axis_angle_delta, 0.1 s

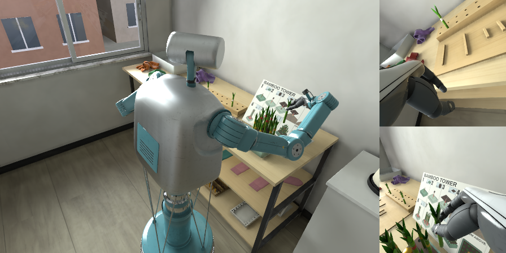R 611 -148 269, -27 65 -71, 92 39 0, 0, tips 16 35 124, 16 56 125, 6 44 63. L 325 500 58, 0 0 -100, -82 -57 0, 12, tips 15 -27 124, 15 -67 125, 6 -43 74. Base. Camera -452 -688 879, 50 65 -57, 81 -59 2

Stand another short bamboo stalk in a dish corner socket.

right position: -0.7 -0.1 -0.6; rotation: 0.00 0.00 1.00 3.0; gripper: 0.0; thumb: 0.1 0.9 -0.3; index: 0.2 -0.9 -0.3; middle: 0.0 0.0 0.0
left position: 0.0 0.0 0.0; gripper: 1.3; thumb: 0.0 0.0 0.0; index: 0.0 0.1 0.0; middle: 0.0 0.0 0.0
base: 0.0 0.0 0.0
